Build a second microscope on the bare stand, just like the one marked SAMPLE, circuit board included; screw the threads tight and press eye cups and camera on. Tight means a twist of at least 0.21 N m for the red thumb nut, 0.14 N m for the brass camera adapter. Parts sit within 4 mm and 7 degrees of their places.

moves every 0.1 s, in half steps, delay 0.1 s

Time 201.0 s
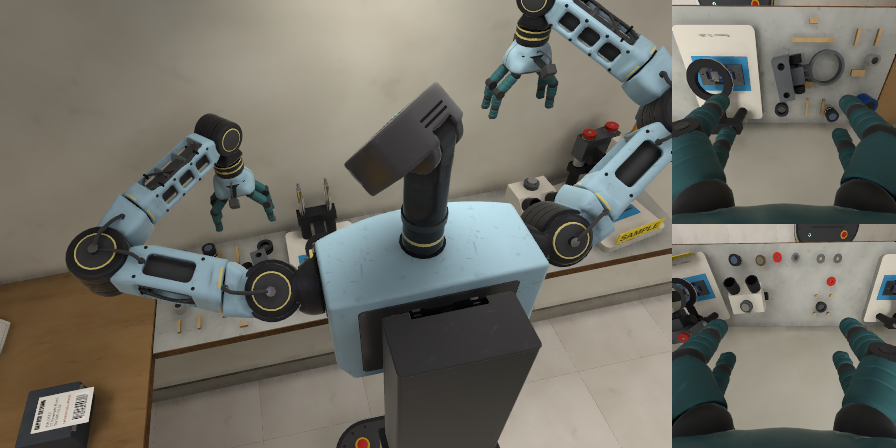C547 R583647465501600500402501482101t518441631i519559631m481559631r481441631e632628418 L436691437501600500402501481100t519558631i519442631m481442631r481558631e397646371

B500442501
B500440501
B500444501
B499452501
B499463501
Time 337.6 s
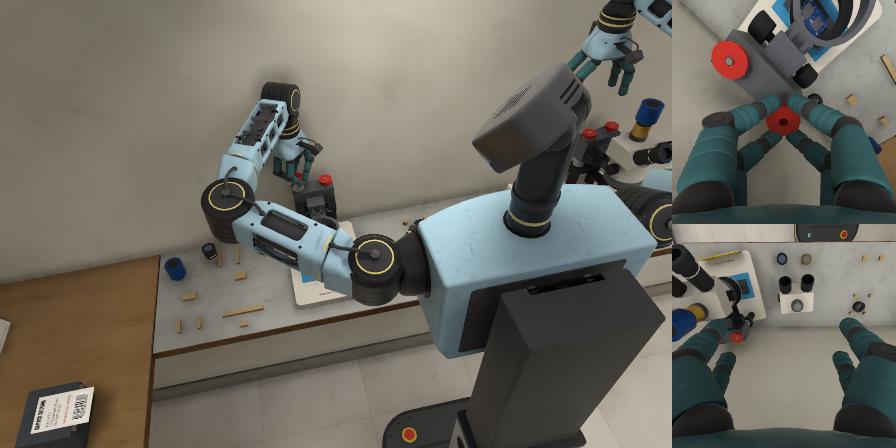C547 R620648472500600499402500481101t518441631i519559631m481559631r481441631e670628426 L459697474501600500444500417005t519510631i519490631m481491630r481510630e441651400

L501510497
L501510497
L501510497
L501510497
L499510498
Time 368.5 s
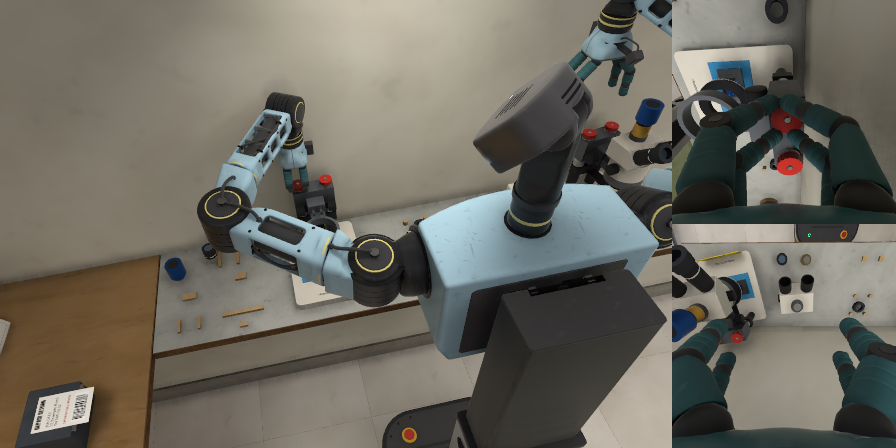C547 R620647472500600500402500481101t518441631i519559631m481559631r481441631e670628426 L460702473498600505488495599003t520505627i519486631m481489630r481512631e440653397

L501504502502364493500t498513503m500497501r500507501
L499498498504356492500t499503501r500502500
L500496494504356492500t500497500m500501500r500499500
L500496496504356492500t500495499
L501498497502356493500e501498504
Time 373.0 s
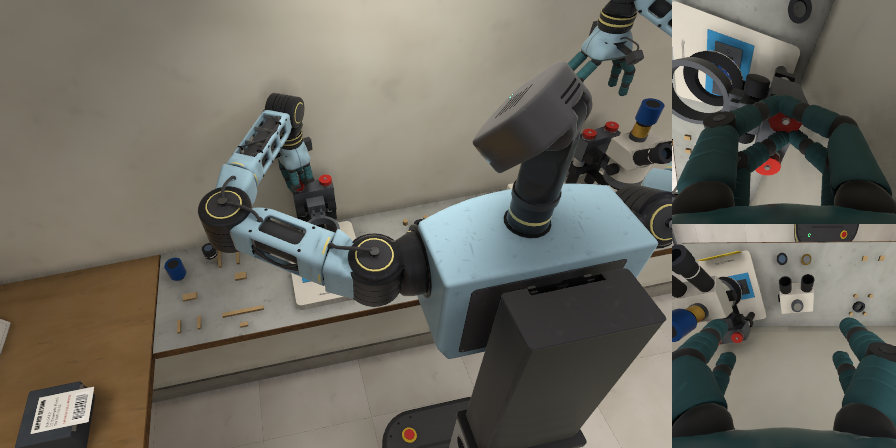C547 R620648472500600500402500481101t518441631i519559631m481559631r481441631e670628426 L460703474499600504448496585000t520501625i519493628m481498627r481510630e440654398

Lt499516505i500488503m500482505r500509502
Lt498510503i500491502m500481505r500505501
Lt499502501i500497501m500485503r500502500
L500498496t500498500i500501500m500497501
L501498497501488497500t500497499m500503499
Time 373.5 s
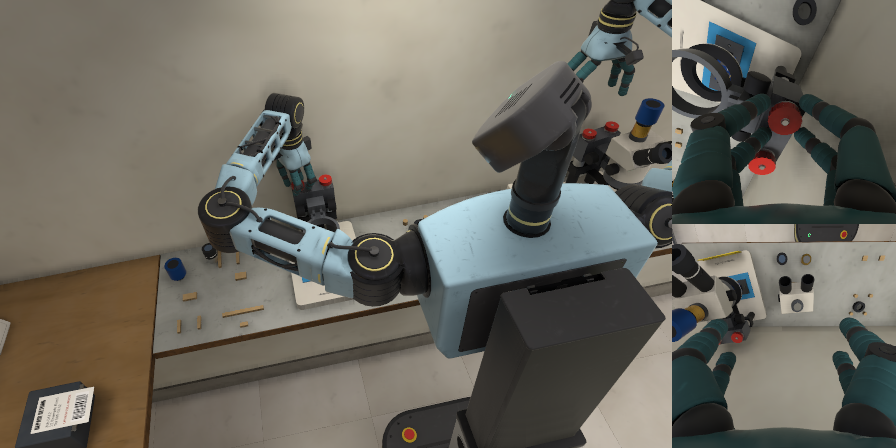C547 R620648472500600500402500481101t518441631i519559631m481559631r481441631e670628426 L459703474499600504445496583026t518522632i519480632m481478632r481519631e440654397

L500500500501456497500t500498499m500505499
L499500498503424497500m500504499
L499500498502402495500e501498502
L501500497500408496500t500495500i500506500m500506500r500495500
L501498497500438496500
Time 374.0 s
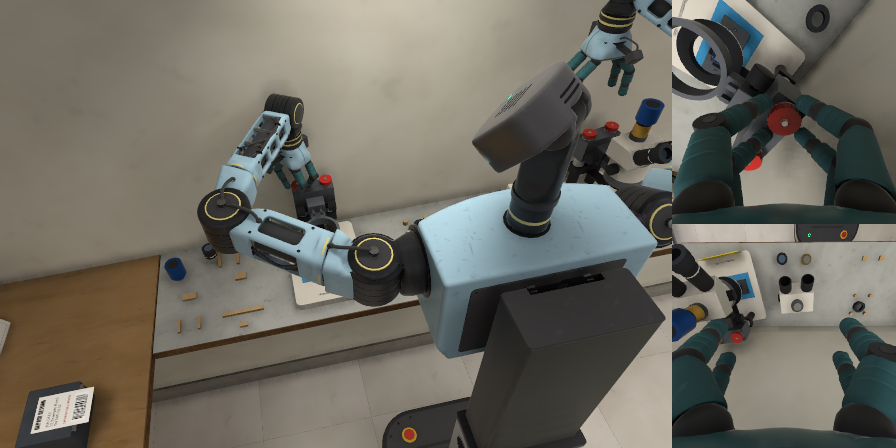C547 R620648472500600499402500481101t518441631i519559631m481559631r481441631e670628426 L459703474499600505421496561021t518518631i519482631m481481631r481519631e439654397

L501498497499468498500t500495500i500506500m500505500r500495500
Lt500496500i500504500m500505500r500495500
Lt500493497i500511495m500511496r500489496
Lt500484492i500524487m500524487r500476487
Lt500484491i500524486m500525485r500476486
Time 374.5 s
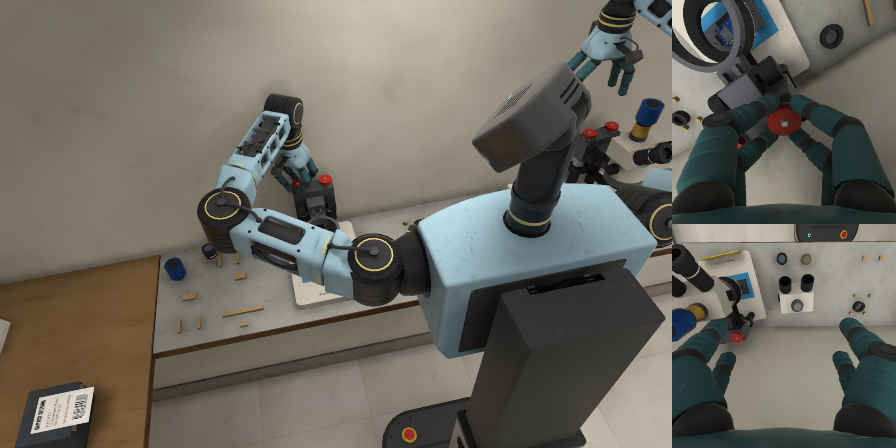C547 R620648472500600499402500481101t518441631i519559631m481559631r481441631e670628426 L459703474500600505407498536006t518512631i519490631m481488631r481512631e439654397

Lt500488494i500519489m500521488r500479488
Li500520488m500522487r500477487
L499496498t499490495i500523486m500525486r500474485
Lt499488493i500526483m500527483r500472482
hold
Lt499489494i500525484m500526484r500473483
L497494499501512502500
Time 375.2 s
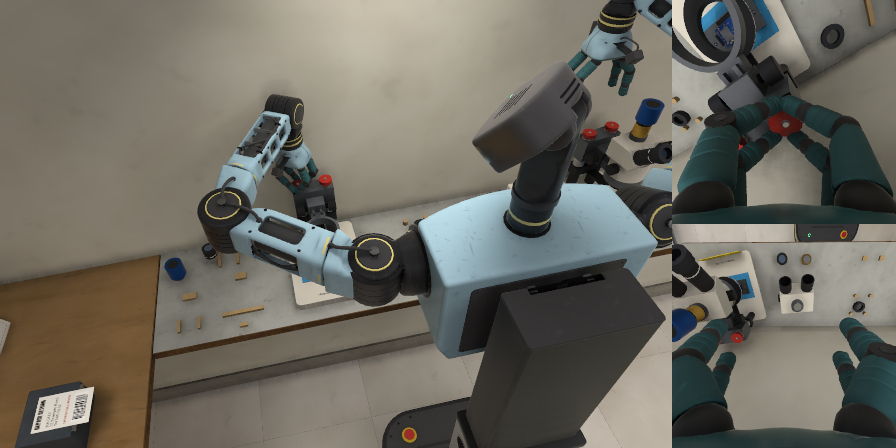C547 R620648472500600500402500481101t518441631i519559631m481559631r481441631e670628426 L460703474500600505407498536000t519504626i519493629m481491630r481511630e439654397

L497494499501526504500r500472483
L497492499501538504500
L497492499501542504500
L497494499501542502500t499492496i500524485m500525485r500473484
L497494499501542502500m500524485r500474485
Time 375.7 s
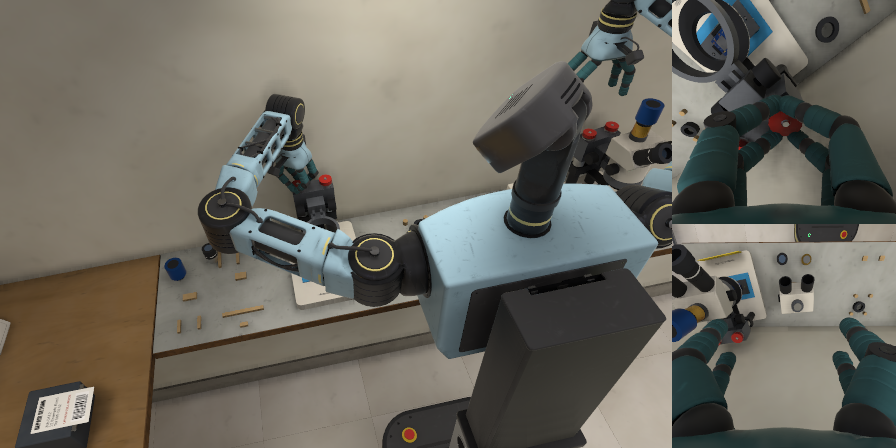C547 R620648472500600500402500481101t518441631i519559631m481559631r481441631e670628426 L460703474499600505412496548000t519503626i519493629m481491629r481511630e439654397

L497494499501534502500t499493496i500523486m500523486r500475485
Lt499494497m500522487r500475486
Li500522487r500476486
Lt499495497
Lm500521488r500477487
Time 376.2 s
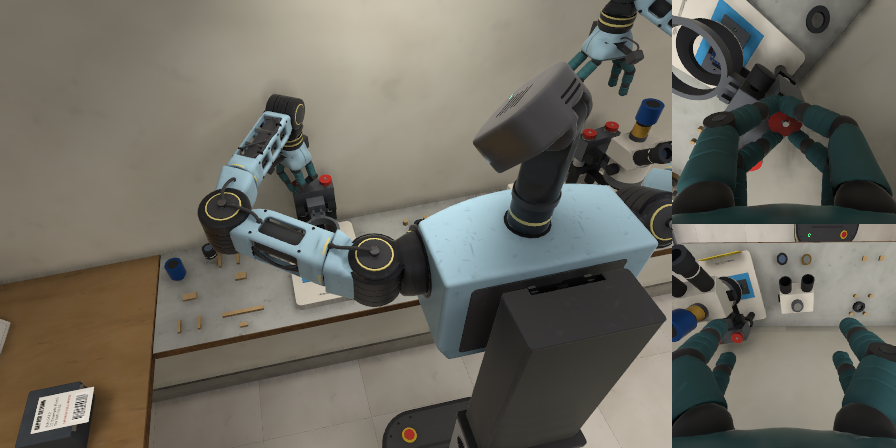C547 R620648472500600500402500481101t518441631i519559631m481559631r481441631e670628426 L460703474498600505425495566000t520502626i519492630m481492629r481512630e439654397

Lt499496498i500521488m500520489
Lr500477488
hold
hold
L499500498500500500500
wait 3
L499500498500500500500
hold
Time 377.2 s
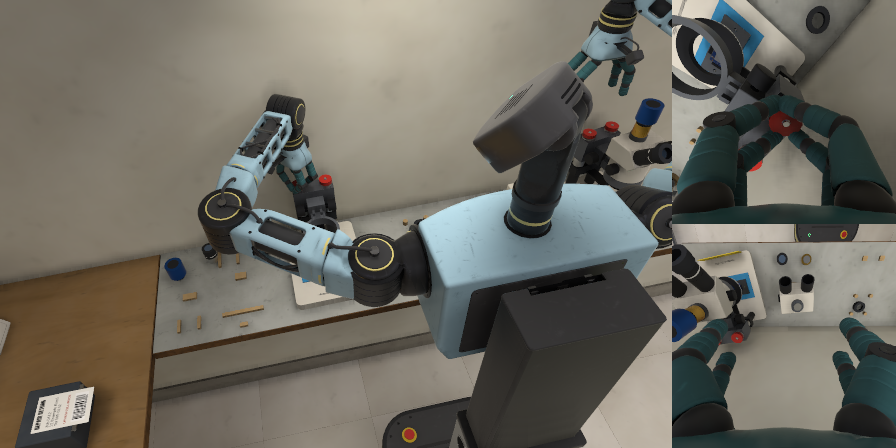C547 R620648472500600500402500481101t518441631i519559631m481559631r481441631e670628426 L460703474498600505424495565000t520502626i519492629m481492629r481512630e439654397

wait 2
Li500520489m500519489r500478488
Lt499500500i500514493m500514493r500483492
Lt499508502i500502498m500502498r500495497
Lt499514504i500492501m500492501r500504500
Lt499516505i500491502m500490502r500505501
Lt499518506i500492502m500490502r500504501
Lt499518505m500495501r500503500
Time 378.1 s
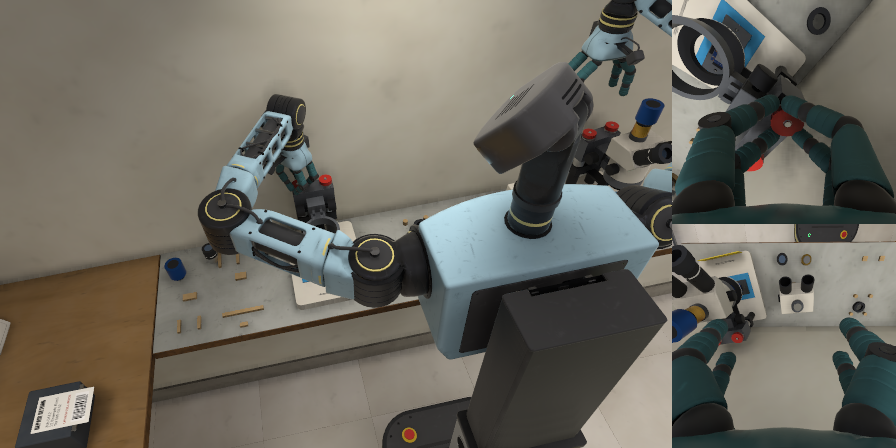C547 R620648472500600500402500481101t518441631i519559631m481559631r481441631e670628426 L460703473498600505424495565004t519506627i519487630m481486630r481517631e439654397

Lt499507502r500501500
Lt500499500i500499500
Lt500496499r500499500
Lt500496499
hold
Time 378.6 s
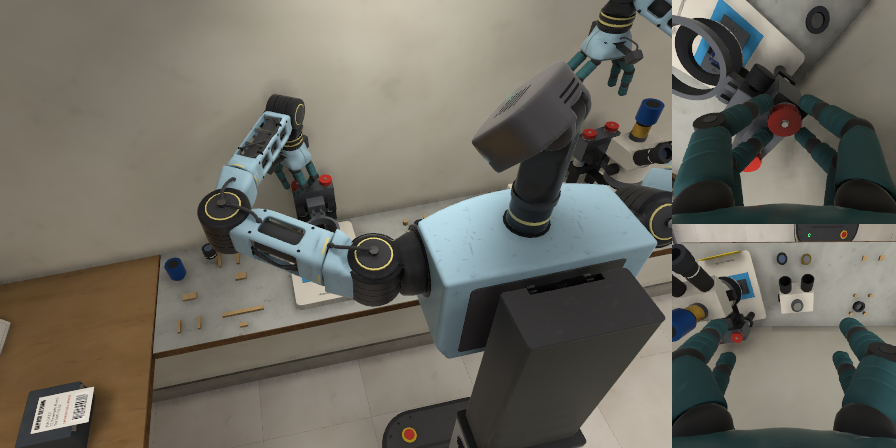C547 R620648472500600500402500481101t518441631i519559631m481559631r481441631e670628426 L459703474498600505424495565023t518520632i519482631m481481631r481519631e439654397

hold
hold
hold
L501500497502502499500
L499500498502504499500
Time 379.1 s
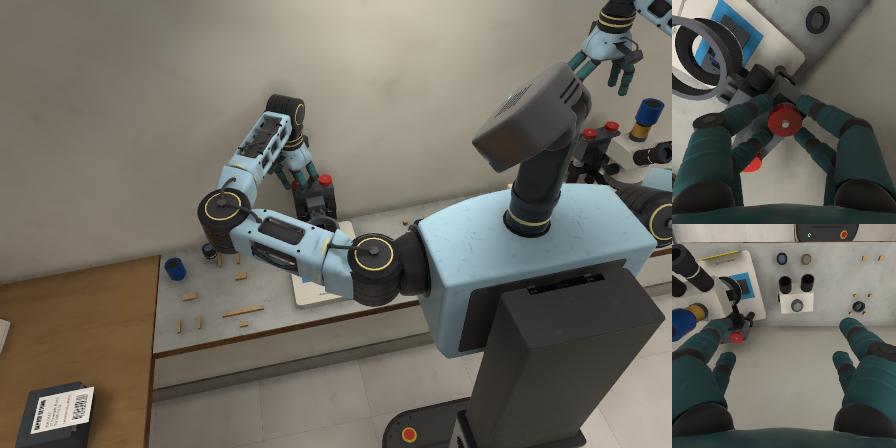C547 R620648472500600499402500481101t518441631i519559631m481559631r481441631e670628426 L459703474498600505424495565021t518518631i519482631m481481631r481518631e439654397

hold
L499500498
Lm500501500
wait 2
L499488498
L497474499
L497454499500496500500
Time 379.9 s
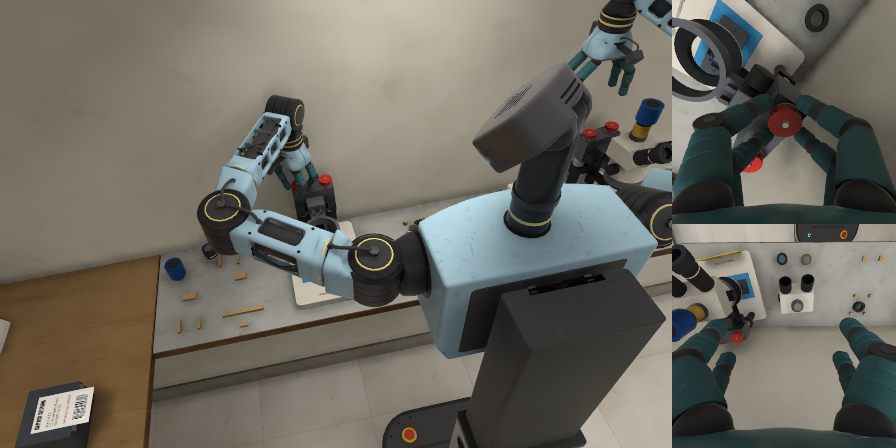C547 R620648472500600500402500481101t518441631i519559631m481559631r481441631e670628426 L459703474499600506426495567021t518518631i519482631m481482631r481518631e439655397

L500436496500492500500
L507416485497480499500
L511402472497470499500
L516400462496460500500
L518404457496454500500
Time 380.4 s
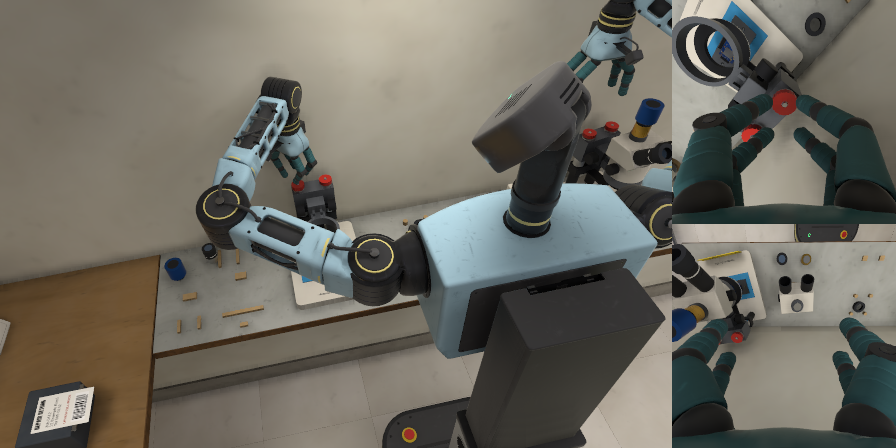C547 R620648472500600499402500481101t518441631i519559631m481559631r481441631e670628426 L459692473499600505422496562021t518518631i519482631m481482631r481518631e440651397

L519414453496452500500e502470495
L519420453497450499500e502472493
L520426450497450497500e500474489
L520428450497450497500e502472489
L521428447495450498500e503466486
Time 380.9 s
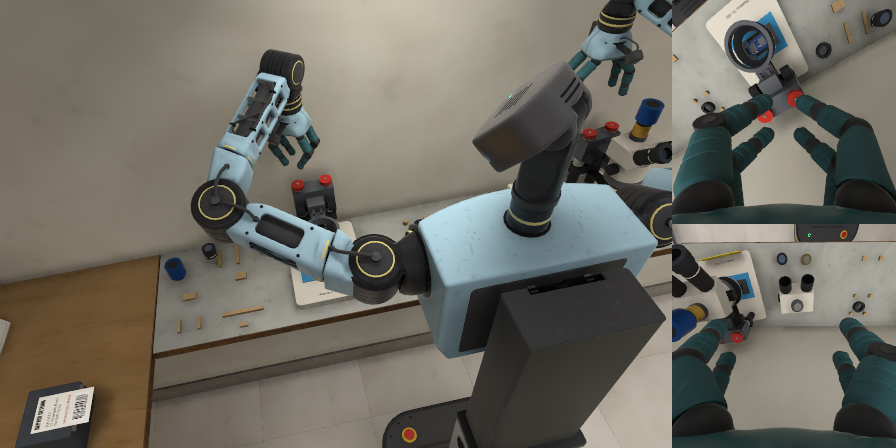C547 R620648472500600499402500481101t518441631i519559631m481559631r481441631e670628426 L463674465498600503406497534021t518518631i519482631m481482631r481518631e440646395

L522426445495450498500e506456481
L525424440497452497500e506448470
L526422437497454497500e509438460
L523424436497460497500e512436457
L521430441497466497500e514438458
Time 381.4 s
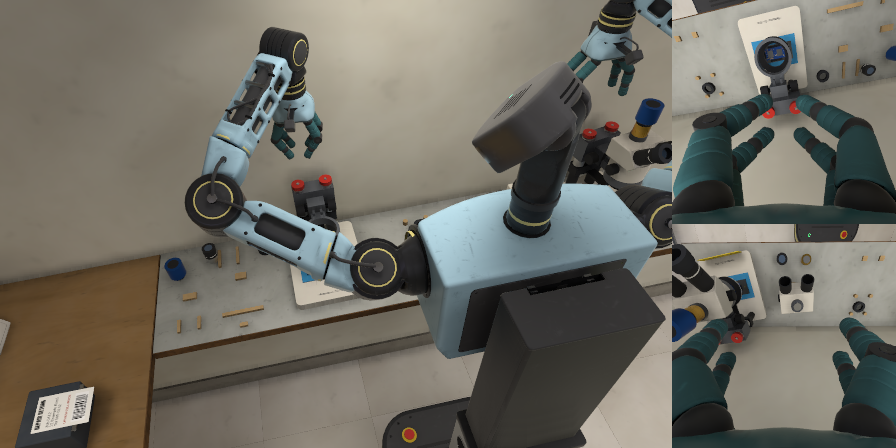C547 R620648472500600499402500481101t518441631i519559631m481559631r481441631e670628426 L468658453499600501400499497021t518518631i519482631m481482631r481518631e440637390

L517446453497476499500e513452465
L513464467499486498500e510466475
L508480482
hold
hold
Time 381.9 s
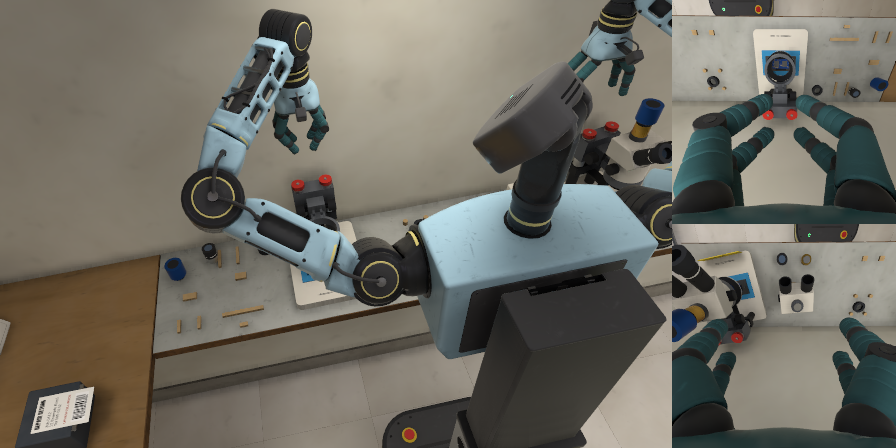C547 R620648472500600499402500481101t518441631i519559631m481559631r481441631e670628426 L471647444500600500402500481021t518518631i519482631m481482631r481518631e442628383

hold
hold
B499503500
B496510500
B491521500
B486533499
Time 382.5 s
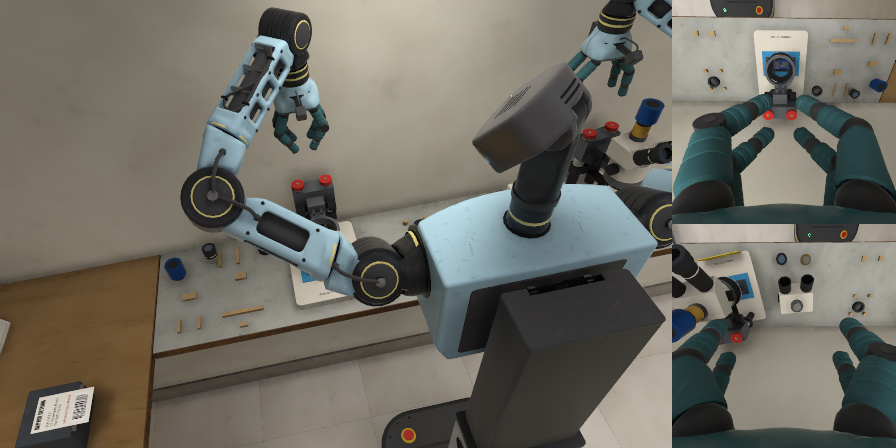C547 R620648472500600499402500481101t518441631i519559631m481559631r481441631e668628425 L471647444500600500402500481021t518518631i519482631m481482631r481518631e441628382

B482544499
B478552499
B475558500
B474562500
B474563499
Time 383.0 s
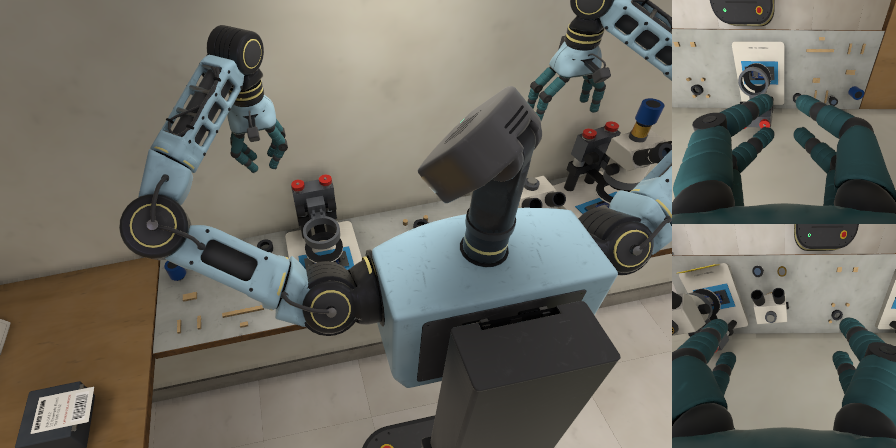C547 R598647457500600500402500481101t518441631i519559631m481559631r481441631e648628411 L449647430500600500402500481021t518518631i519482631m481482631r481518631e421628368

B474562499
B475559499
B477554500
B480547499
B484537500
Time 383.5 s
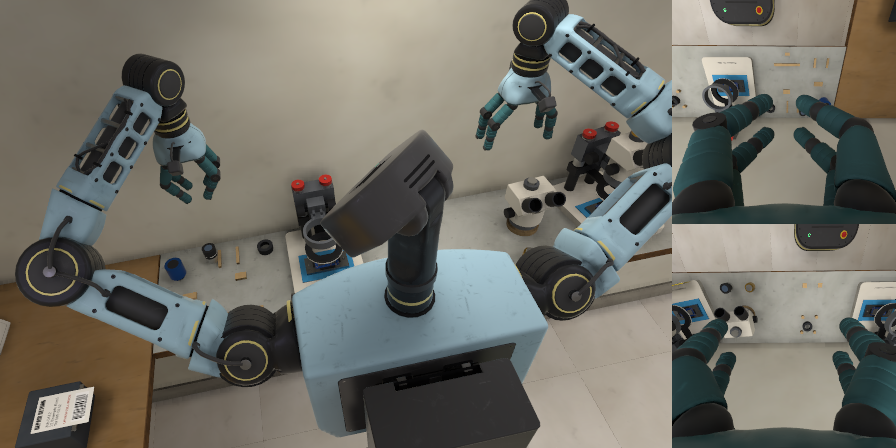C547 R570647439500600500402500482101t518441631i519559631m481559631r481441631e620628393 L422647411501600500402501482021t518518631i519482631m481482631r481518631e393628350

B489526500
B494514500
hold
hold
L504498499
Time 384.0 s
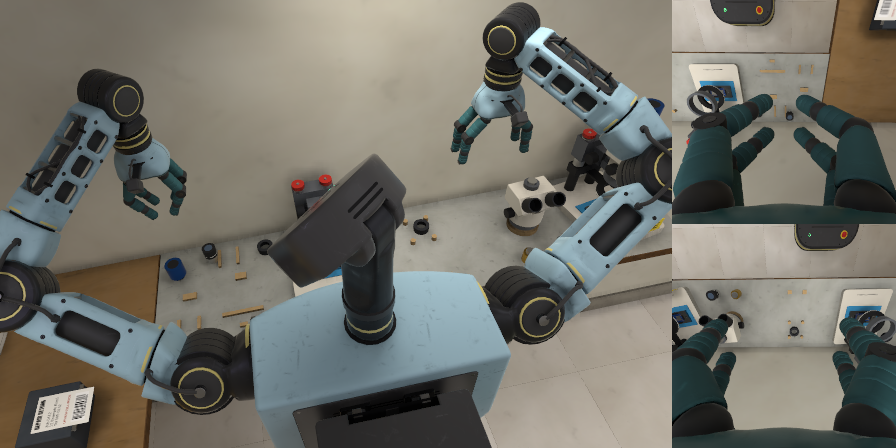C547 R560647431500600500402500482101t518441631i519559631m481559631r481441631e610628385 L411647404501600500402501482021t518518631i519482631m481482631r481518631e383627343

L498498494500498500500
hold
hold
hold
hold
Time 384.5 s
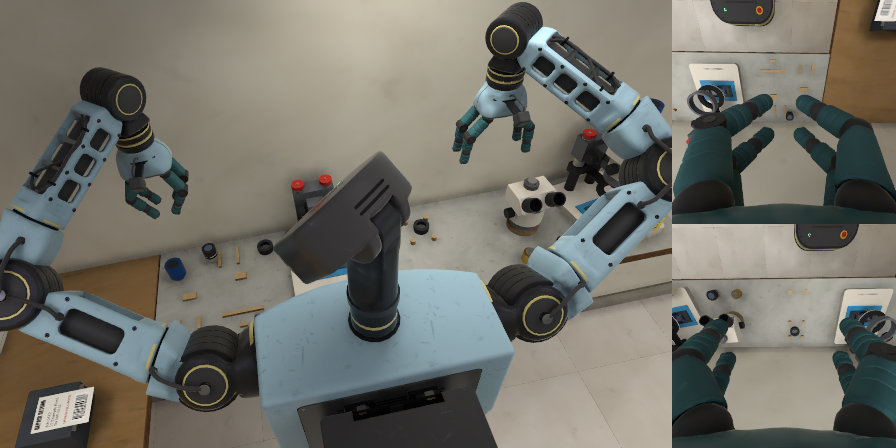C547 R560648432500600500402500482101t518441631i519559631m481559631r481441631e610628385 L411647404500600500402500481021t518518631i519482631m481482631r481518631e383628343

hold
hold
hold
hold
R505504502
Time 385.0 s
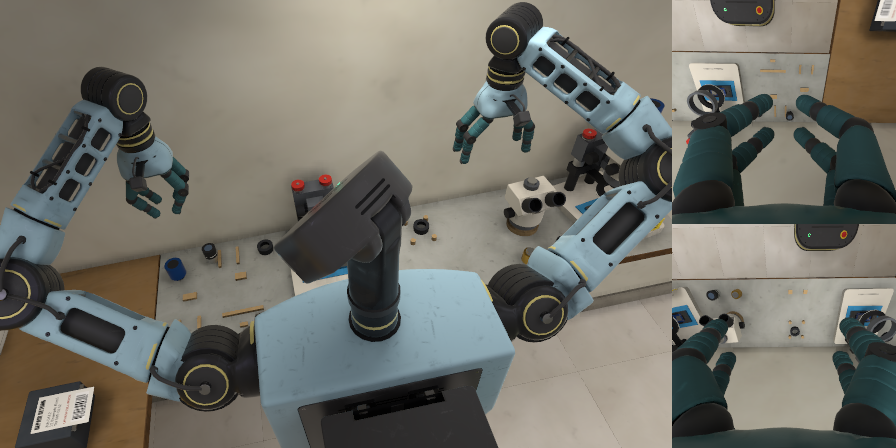C547 R561648432500600499402500482101t518441631i519559631m481559631r481441631e610628385 L412647404500600500402500481021t518518631i519482631m481482631r481518631e383628343

R512512508
R525526521
R536538534
R550554548500498500500
R560568559t500494500i500507500m500506500r500493500
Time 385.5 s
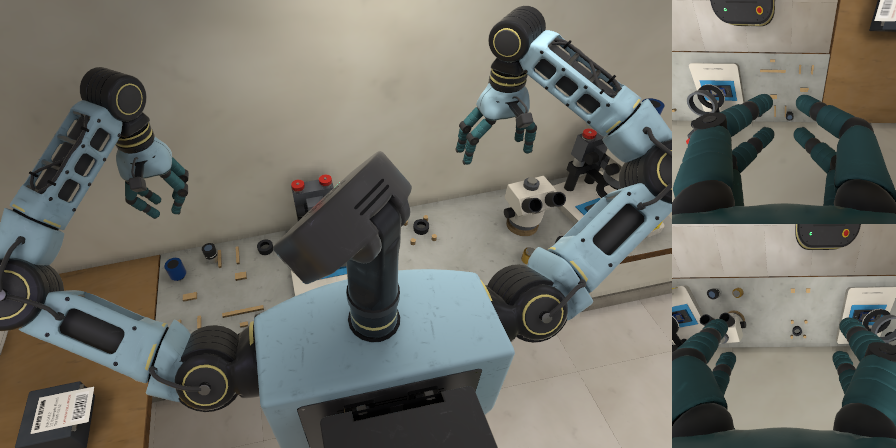C547 R563651435500600499402500482101t518441631i519559631m481559631r481441631e611630386 L411647404500600500402500481021t518518631i519482631m481482631r481518631e383628343

R569578566502496499500t500493500m500507500
R573582571i500506500r500494500
R576584572502496499500
R576584572502496499500m500501500e502520510
R576586572502496499500
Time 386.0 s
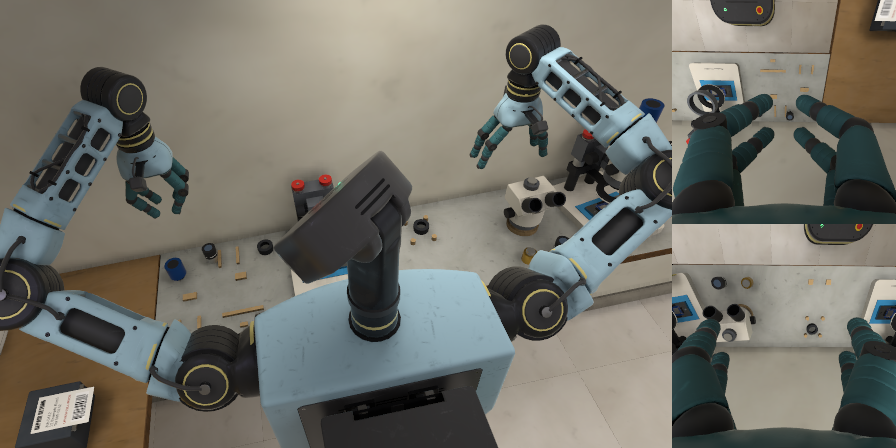C547 R577666448499600499402499479112t518434631i519566631m481566631r481434631e614637387 L412647404500600500402500481021t518518631i519482631m481482631r481518631e383628343

R574586573504496499500
R573588571504496499500
R573588571504496499500
R572590569504496499500
R571592570504496499500
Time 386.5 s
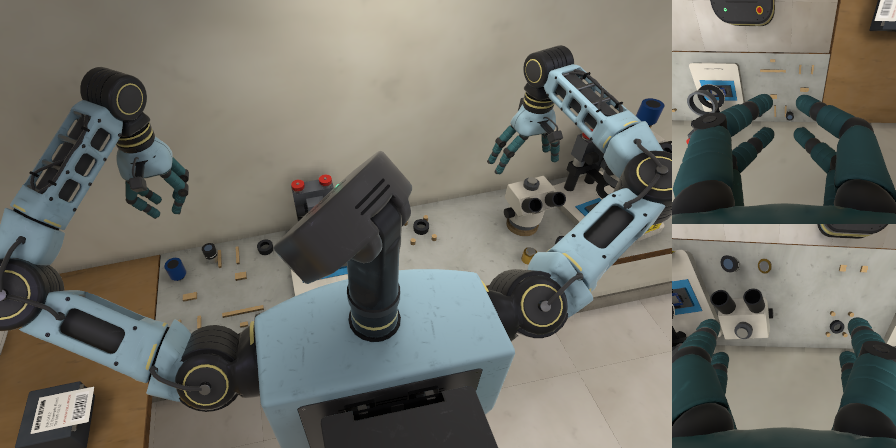C547 R591684463499600499403499477112t518434631i519566631m481566631r481434631e612641391 L412647404500600500402500481021t518518631i519482631m481482631r481518631e383628343

R567594567
R563592562503496497500
R553584551
R540574539
R524558525e472520529
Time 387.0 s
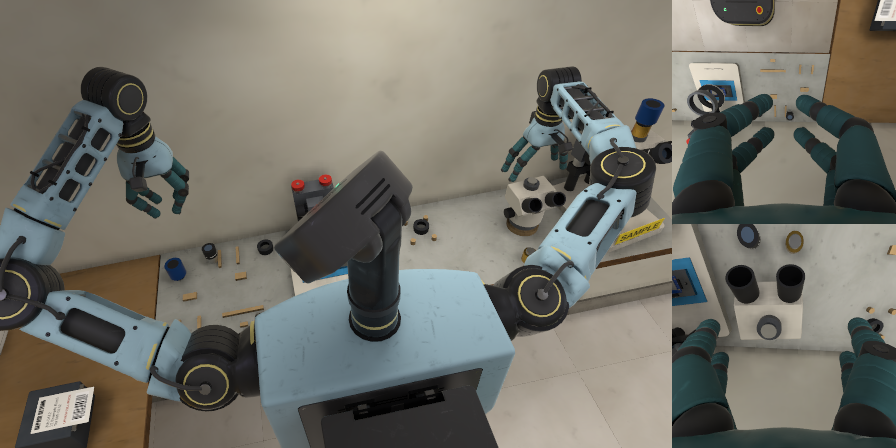C547 R604701476499600499403499474112t518434631i519566631m481566631r481434631e606647401 L412647404500600500402500481021t518518631i519482631m481482631r481518631e383628343

R514540514
R507522506
hold
hold
hold
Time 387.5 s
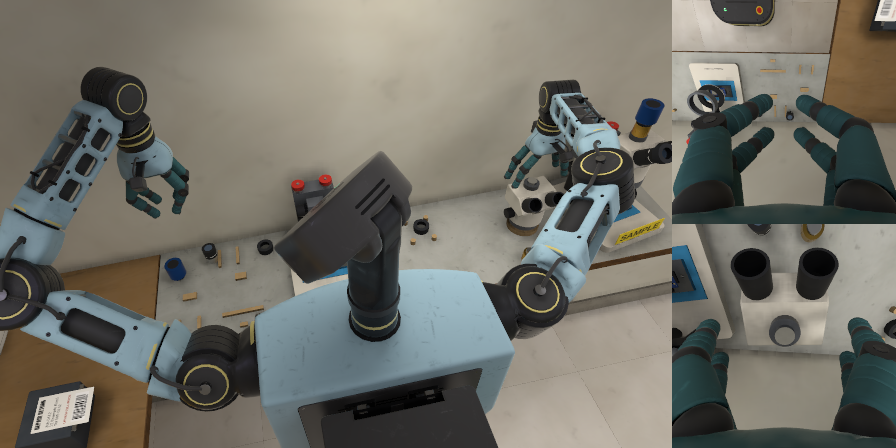C547 R608711481500600500404500474112t518434631i519566631m481566631r481434631e602650404 L412647404500600500402500481021t518518631i519482631m481482631r481518631e383628343

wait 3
R499498496
hold
hold
R499498496
hold
hold
R499504496
R499514498501500502500
R499530498
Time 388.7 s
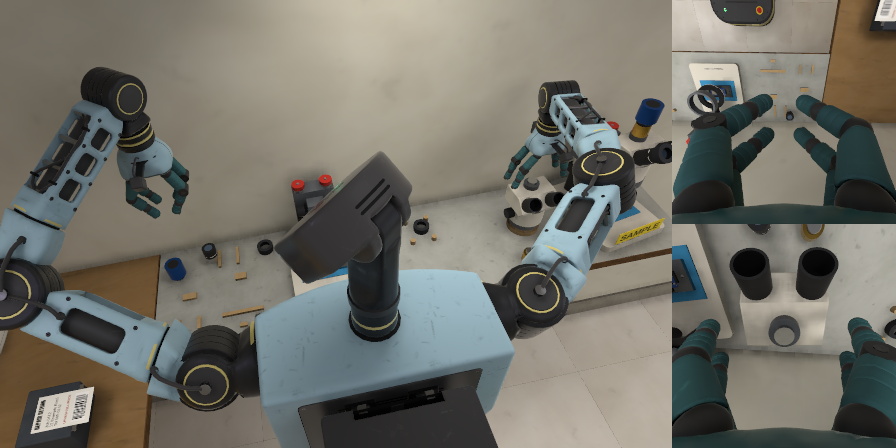C547 R608711480500600500403500474112t518434631i519566631m481566631r481434631e602649404 L412647404500600500402500481021t518518631i519482631m481482631r481518631e383628343

R499544498
R497556497
R497558497
R499548496
R499534496
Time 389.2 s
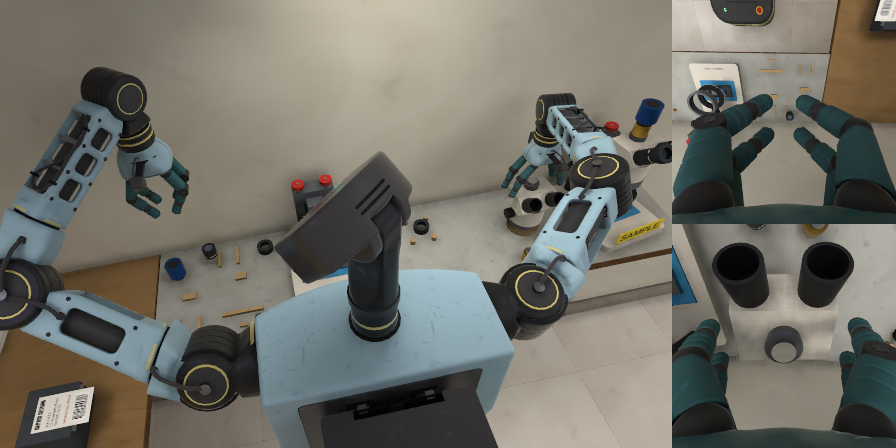C547 R608720481499600500403499474112t518434631i519566631m481566631r481434631e602653405 L412647404500600500402500481021t518518631i519482631m481482631r481518631e383628343

hold
R499508496500500500500
hold
R499498498t500505500i500495500m500495500r500505500
hold
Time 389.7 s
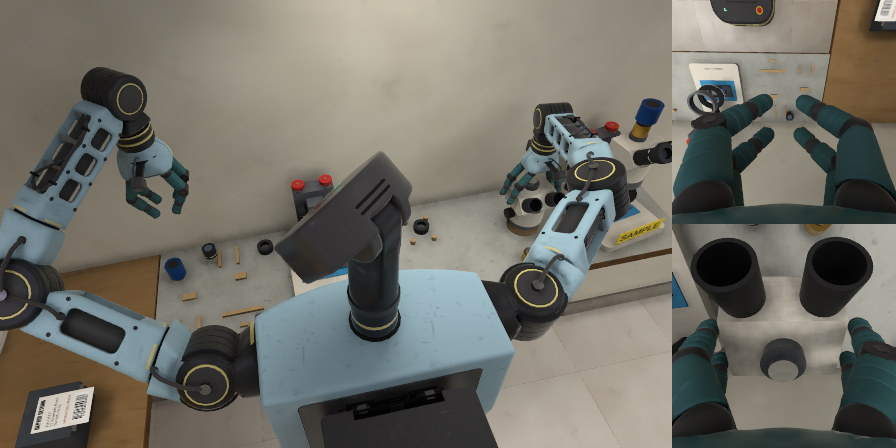C547 R608725480499600500404499474112t518434631i519566631m481566631r481434631e602655405 L412647404500600500402500481021t518518631i519482631m481482631r481518631e383628343

Rt500505500
Rt500499500i500496500m500496500r500499500
Ri500496500m500496500
Ri500496500m500495500
Rt500509502i500490503m500490503r500513503
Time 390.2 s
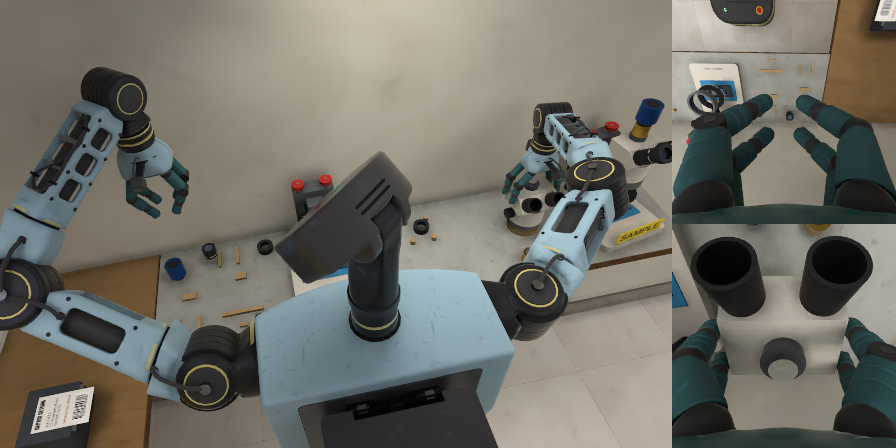C547 R608725481499600500404499474107t518437631i519560631m481560631r481436631e602655405 L412647404500600500402500481021t518518631i519482631m481482631r481518631e383628343

Rt500525503i500466502m500466502r500537503
Rt500539501i500445495m500445495r500558497
Rt500541499i500438490m500438490r500561493
Rt500539500m500437490
R499494496i500439491m500439491
R499486496
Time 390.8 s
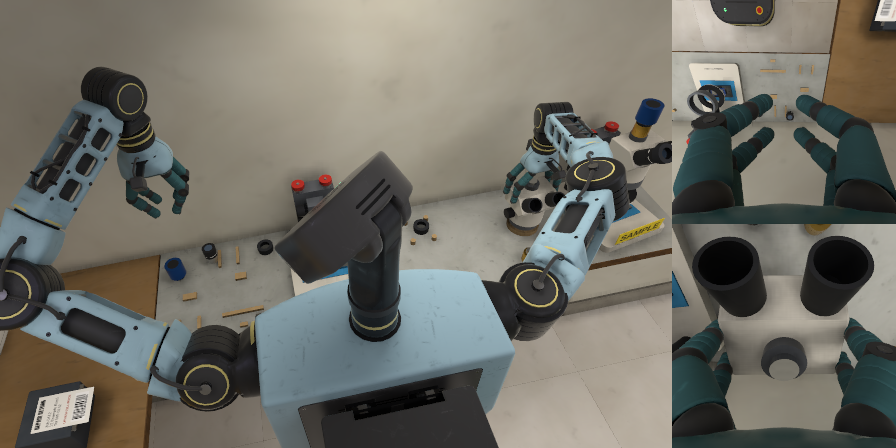C547 R608725481499600500404499474098t518443632i519557632m481557632r481443632e602655405 L412647404500600500402500481021t518518631i519482631m481482631r481518631e383628343

R499474496
R499460496
R492444495
R484434491e497468499
R464420488e502464493
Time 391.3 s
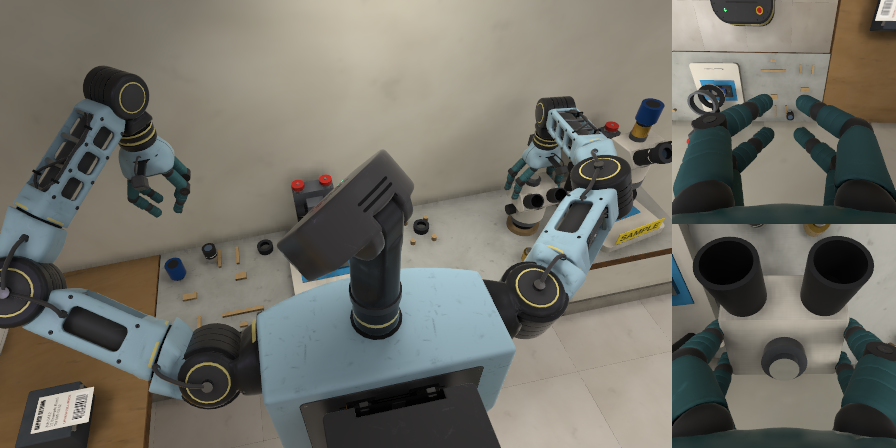C547 R608720481499600500403499474098t518443632i519557632m481557632r481443632e603654404 L412647405500600500402500481021t518518631i519482631m481482631r481518631e383628343

R437416481e507462489
R412418475e508464486
R391424470e503466490
R379430468500502500500e496466495
R372436466e489472504
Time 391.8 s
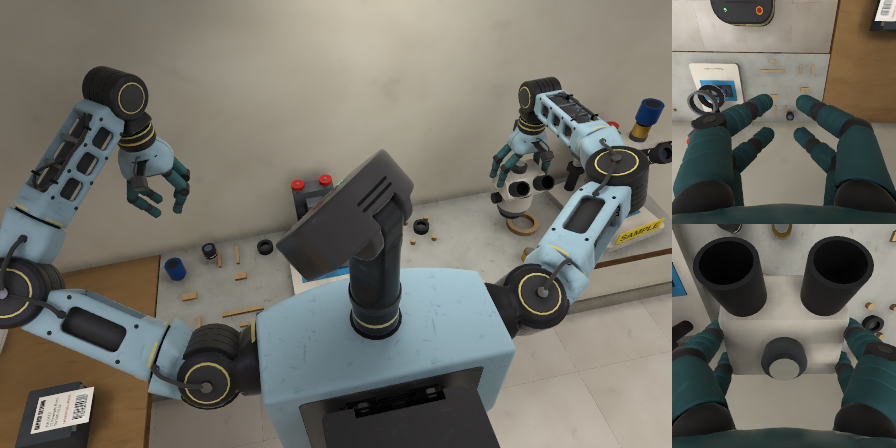C547 R596707478500600500403500474098t518443632i519557632m481557632r481443632e605646401 L412647405500600500402500481021t518518631i519482631m481482631r481518631e382628343

R368442466498502501500e481470507
R368446466e473472514
R365450465498502501500e466470519
R365452465e461470521
R365454465499502503500e456470525
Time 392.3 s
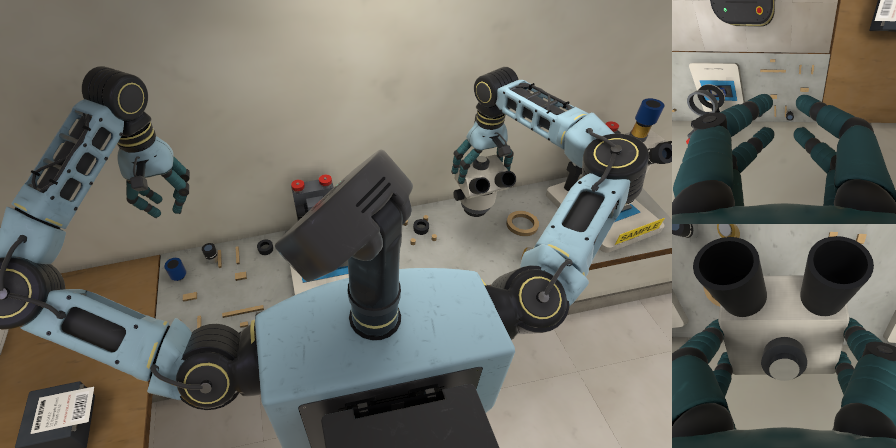C547 R568696472500600500403500476098t518443632i519557632m481557632r481443632e602641402 L412647405500600500402500481021t518518631i519482631m481482631r481518631e383628343

R365454465499502503500e448470528
R365456465e442470528
R365458465498502501500e434470529
R365460465e428470529
R365462465e421472529
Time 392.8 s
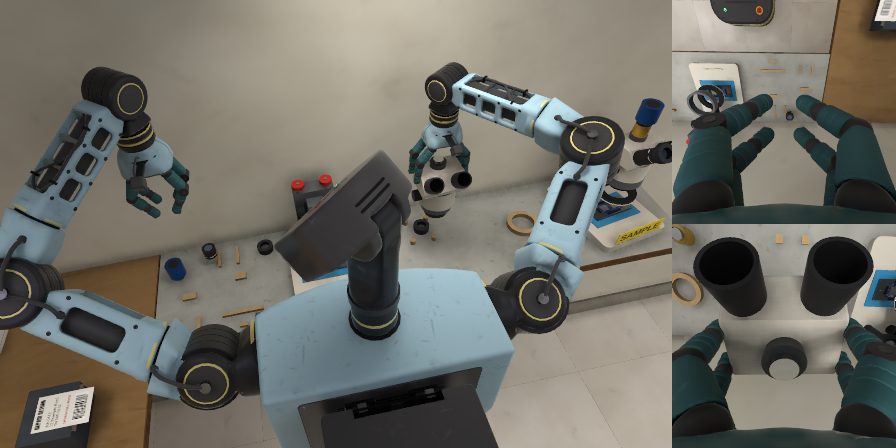C547 R541689465500600500403500477098t518443632i519557632m481557632r481443632e593635406 L412647405500600500402500481021t518518631i519482631m481482631r481518631e383628343

R363462465501502502500e416474527
R363464463e411476524
R365466463501502502500e406480522
R365466465e400482518
R365470465499502503500e395488515
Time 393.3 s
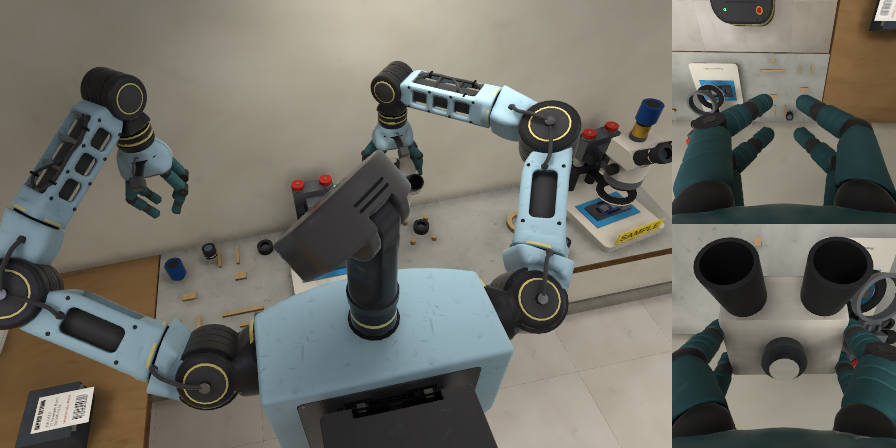C547 R514683459500600500402500479098t518443632i519557632m481557632r481443632e577629411 L411647405500600500402500481021t518518631i519482631m481482631r481518631e383628343

R365472465e389492511
R367476464499502503500e384496504
R368480466e382502499
R379486466e387508495
R395494471e399514493
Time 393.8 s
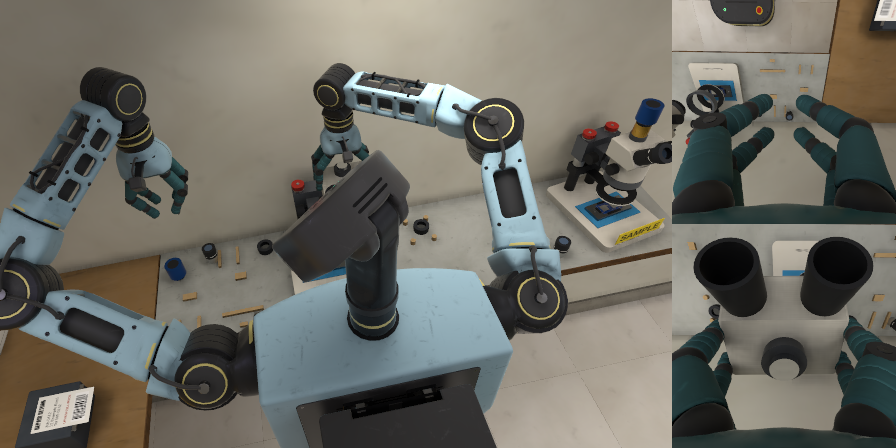C547 R486679453500600499402500480098t518443632i519557632m481557632r481443632e555627413 L411647405500600500402500481021t518518631i519482631m481482631r481518631e383628343

R421502476e420516491
R450510485501502502500e447516494
R475508490e470512498
R492504495e485508499
Rr500558494e491504499
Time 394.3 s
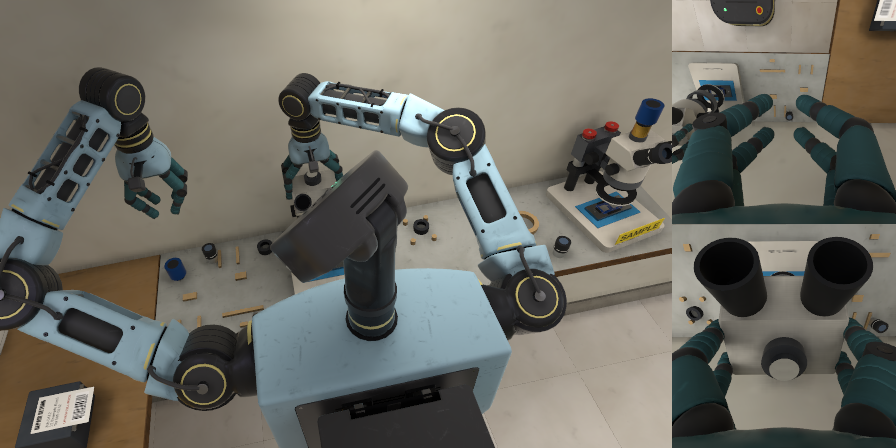C547 R472682449500600500402500481098t518443632i519557632m481557632r481443632e540630412 L411647405500600500402500481021t518518631i519482631m481482631r481518631e383628343

hold
hold
hold
hold
R507492495
R509492495
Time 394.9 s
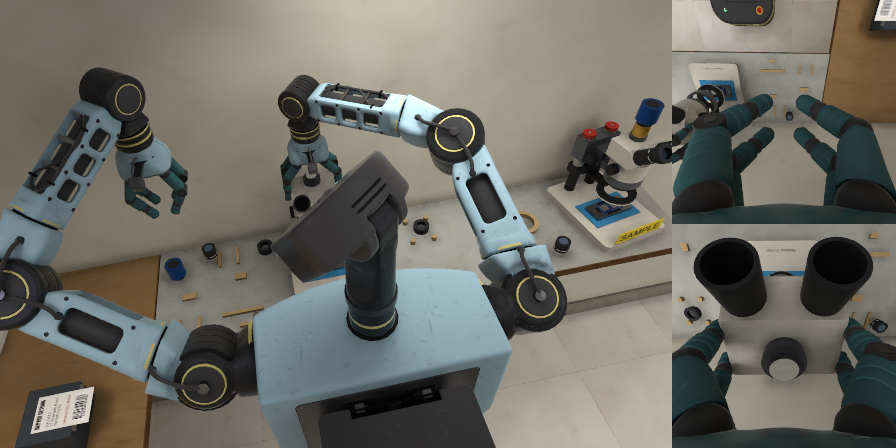C547 R472682449499600500402499481098t518443632i519557632m481557632r481443632e540630412 L411647404500600500402500481021t518518631i519482631m481482631r481518631e383628343

R509492495
hold
hold
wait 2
R506496498
R506500498
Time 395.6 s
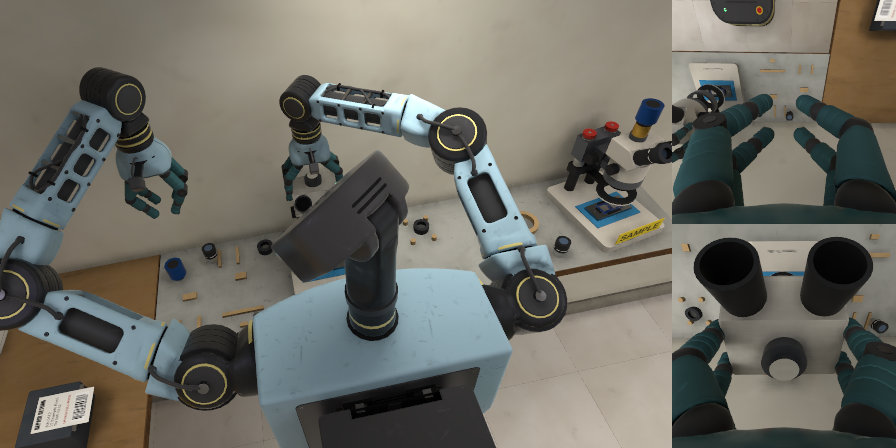C547 R473682449499600500402499481098t518443632i519557632m481557632r481443632e541630412 L411647405500600500402500481021t518518631i519482631m481482631r481518631e383628343

R506504498
R506504498
R506504498
R505502496
R505502496
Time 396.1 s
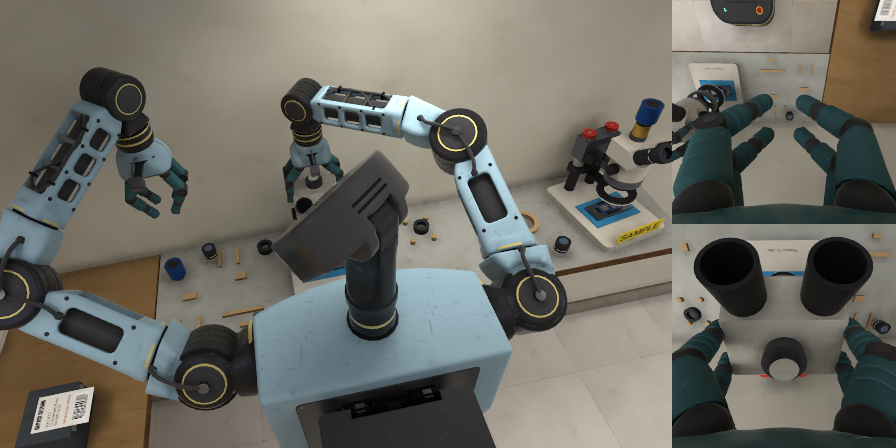C547 R473684449499600500402499481098t518443632i519557632m481557632r481443632e541630412 L411647405500600500402500481021t518518631i519482631m481482631r481518631e383628343

R503502497
R503502497
R503504497
R504506494
R505506496
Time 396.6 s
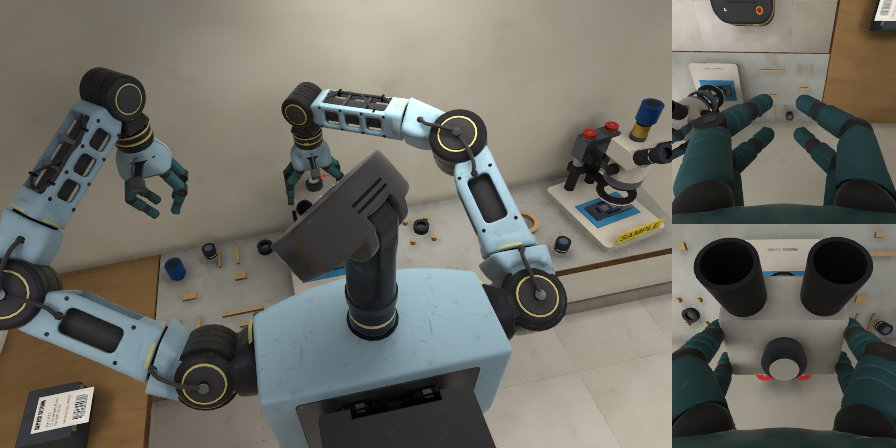C547 R473686450499600500402499481098t518443632i519557632m481557632r481443632e541631413 L411647405500600500402500481021t518518631i519482631m481482631r481518631e383628343

R505506496
R503506497
R502506495
R502506495
R502506495
